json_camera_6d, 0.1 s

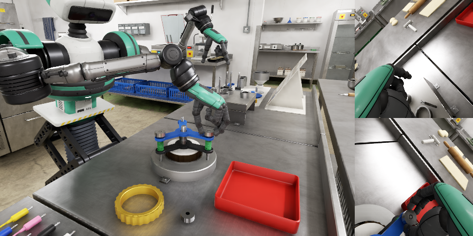R 88 32 609, 1 94 35, 100 2 -9, 25, tips 14 25 125, 25 65 125, 6 64 126, -10 43 56, -22 41 51. L 162 -243 945, 0 94 35, -81 -20 55, 72, tips 15 12 123, 15 -105 124, 6 -44 75, -10 -41 66, -21 -39 60. Base. Camera 369, 0 -94 -35
{"right": {"position": [0.088, 0.032, 0.609], "rotation": [0.093, -0.351, 0.932, 0.996, 0.022, -0.092], "gripper": 0.025, "thumb": [0.014, 0.025, 0.125], "index": [0.025, 0.065, 0.125], "middle": [0.006, 0.064, 0.126], "ring": [-0.010, 0.043, 0.056], "little": [-0.022, 0.041, 0.051]}, "left": {"position": [0.162, -0.243, 0.945], "rotation": [-0.584, 0.284, -0.760, -0.811, -0.201, 0.549], "gripper": 0.072, "thumb": [0.015, 0.012, 0.123], "index": [0.015, -0.105, 0.124], "middle": [0.006, -0.044, 0.075], "ring": [-0.010, -0.041, 0.066], "little": [-0.021, -0.039, 0.060]}, "base": [0.000, 0.000, 0.000]}

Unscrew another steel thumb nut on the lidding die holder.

{"right": {"position": [0.088, 0.032, 0.607], "rotation": [0.102, -0.351, 0.931, 0.995, 0.034, -0.097], "gripper": 0.028, "thumb": [0.014, 0.023, 0.125], "index": [0.025, 0.067, 0.125], "middle": [0.006, 0.067, 0.126], "ring": [-0.011, 0.043, 0.056], "little": [-0.021, 0.041, 0.051]}, "left": {"position": [0.162, -0.243, 0.945], "rotation": [-0.584, 0.284, -0.760, -0.811, -0.201, 0.549], "gripper": 0.072, "thumb": [0.015, 0.012, 0.123], "index": [0.015, -0.106, 0.124], "middle": [0.006, -0.043, 0.075], "ring": [-0.010, -0.041, 0.067], "little": [-0.021, -0.039, 0.059]}, "base": [0.000, 0.000, 0.000]}
